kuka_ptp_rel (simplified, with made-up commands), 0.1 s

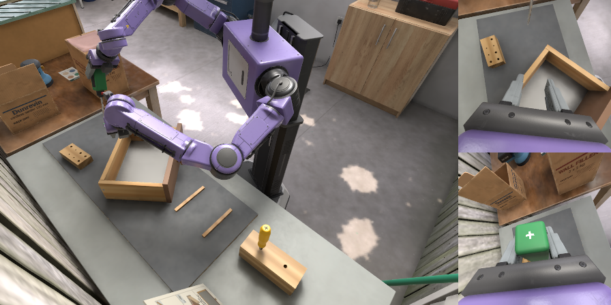R joints 127 23 54 87 59 93 102, 637 -189 1037, 48 -40 -78, -86 -38 -33, 46. L joints 68 33 122 86 58 93 -68, 592 62 942, 14 -53 -84, -99 -10 -11, 45. Torso joints 697. Base. Camera 502 852 1624, -26 -62 -74, -94 35 4

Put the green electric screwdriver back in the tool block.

R: PTP_REL {A1 -0.39, A2 -4.30, A3 -0.91, A4 -4.12, A5 -0.04, A6 1.24, A7 -3.93}
R: GRIP(35.9)
L: PTP_REL {A1 -1.57, A2 2.33, A3 1.58, A4 3.19, A5 -0.97, A6 -1.70, A7 4.78}
